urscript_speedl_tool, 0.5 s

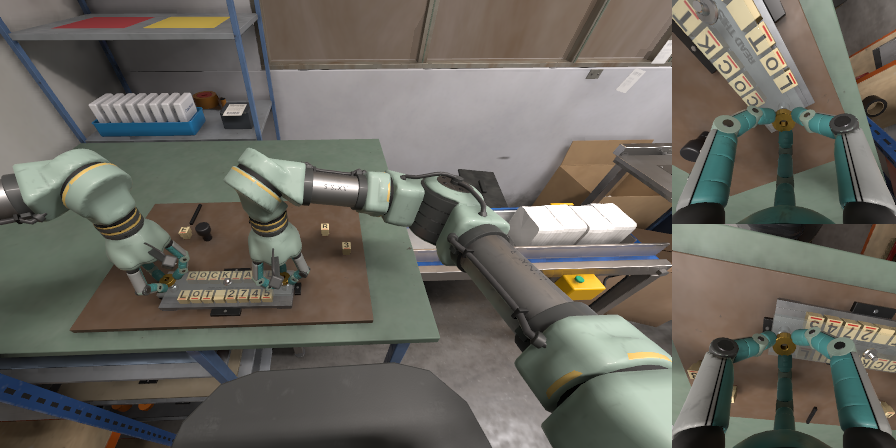R -107 462 309, 0 100 -1, -95 1 32, 21, tips 0 -18 146, 17 8 146, -14 10 146. L -343 461 302, 0 100 0, 0 0 -100, 21, tips 0 18 146, 15 -11 145, -17 -7 146. Base. Head -3 45. Camera 1431, 0 71 71, 100 0 0

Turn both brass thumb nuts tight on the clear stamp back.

speedl(in_tool([0.000, 0.000, 0.000, 0.00, 0.00, 0.00]), a=5) # right
rq_move(245) # right
set_thumb([0.000, 0.000, 0.000]) # right
set_index([-0.001, 0.003, 0.000]) # right
set_middle([0.000, -0.003, 0.000]) # right
speedl(in_tool([0.000, 0.000, 0.000, 0.00, 0.00, 0.00]), a=5) # left
rq_move(245) # left
set_thumb([0.000, 0.006, 0.004]) # left
set_index([0.006, 0.000, 0.005]) # left
set_middle([-0.005, -0.006, 0.004]) # left
set_base([0.000, 0.000, 0.000])
set_head([0.00, 0.00])
